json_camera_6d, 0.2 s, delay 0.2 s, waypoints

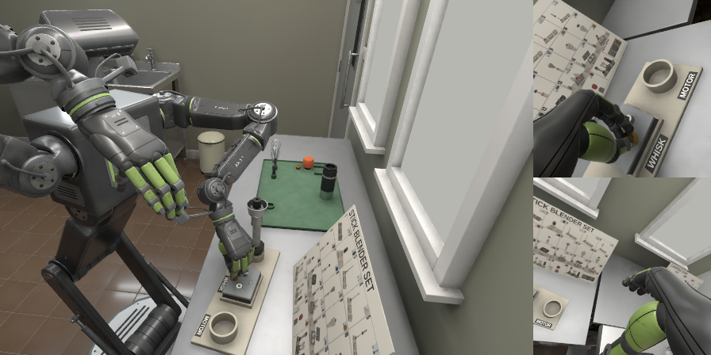R -182 27 489, -3 86 51, 92 23 -32, 96, tips 15 -12 123, 21 106 124, 4 106 125, -13 107 122, -28 104 102. L -89 251 841, -3 86 51, -66 -40 64, 1, tips 15 -39 124, 24 -56 126, 6 -53 124, -10 -40 66, -21 -39 60. Base. Camera 721, 3 -86 -51
{"right": {"position": [-0.182, 0.027, 0.489], "rotation": [0.390, -0.459, 0.798, 0.920, 0.227, -0.319], "gripper": 0.096, "thumb": [0.015, -0.012, 0.123], "index": [0.021, 0.106, 0.124], "middle": [0.004, 0.106, 0.125], "ring": [-0.013, 0.107, 0.122], "little": [-0.028, 0.104, 0.102]}, "left": {"position": [-0.089, 0.251, 0.841], "rotation": [-0.753, 0.316, -0.577, -0.657, -0.401, 0.638], "gripper": 0.001, "thumb": [0.015, -0.039, 0.124], "index": [0.024, -0.056, 0.126], "middle": [0.006, -0.053, 0.124], "ring": [-0.010, -0.040, 0.066], "little": [-0.021, -0.039, 0.060]}, "base": [0.000, 0.000, 0.000]}

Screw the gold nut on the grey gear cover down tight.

{"right": {"position": [-0.182, 0.027, 0.489], "rotation": [0.390, -0.459, 0.798, 0.920, 0.227, -0.319], "gripper": 0.096, "thumb": [0.015, -0.012, 0.123], "index": [0.021, 0.106, 0.124], "middle": [0.004, 0.106, 0.125], "ring": [-0.013, 0.107, 0.122], "little": [-0.028, 0.104, 0.102]}, "left": {"position": [-0.089, 0.252, 0.842], "rotation": [-0.956, 0.121, -0.268, -0.292, -0.492, 0.820], "gripper": 0.006, "thumb": [0.014, -0.037, 0.124], "index": [0.024, -0.055, 0.126], "middle": [0.007, -0.060, 0.127], "ring": [-0.010, -0.041, 0.066], "little": [-0.021, -0.039, 0.060]}, "base": [0.000, 0.001, 0.000]}
